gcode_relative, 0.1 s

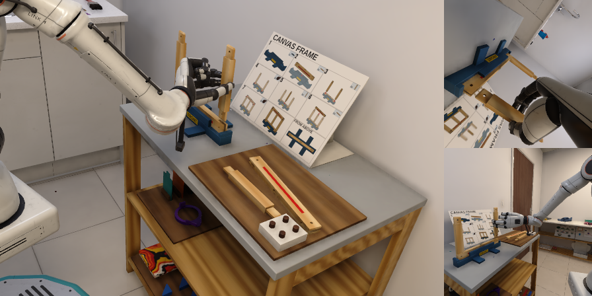R 667 -217 195, 95 -31 0, 31 95 0, 27, tips 22 44 176, 33 93 178, 9 93 177, -15 61 79, -31 60 72. Base. Camera -251 -862 671, 70 48 -52, 61 -79 10

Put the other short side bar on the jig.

G91 G1 X0.2 Y-0.1 Z-1.6 A-0.2 B-0.2 C0.3 S12.5
